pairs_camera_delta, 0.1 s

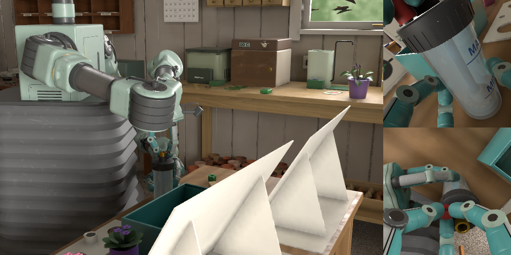R -70 69 1267, 1 97 24, -47 21 -85, 7, tips 0 -12 145, 10 5 146, -10 5 146. L -53 168 1284, 16 38 -91, -99 2 -16, 32, tips 0 58 146, 6 -4 148, -3 -4 147. Base. Camera 515, 0 -97 -23

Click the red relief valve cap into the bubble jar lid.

R: position x=+0 y=+7 z=+2 grip=-7 thumb thumb_x=+0 thumb_y=+13 thumb_z=-7 index index_x=-17 index_y=-9 index_z=-11 middle middle_x=+17 middle_y=-10 middle_z=-11 | L: position x=+0 y=+4 z=+2 rotation rx=+0.6 ry=+0.1 rz=-0.4 grip=+9 thumb thumb_x=+0 thumb_y=-33 thumb_z=-5 index index_x=-32 index_y=+19 index_z=-29 middle middle_x=+30 middle_y=+19 middle_z=-28 | base forward=+0 left=+0 turn_left=+0.0
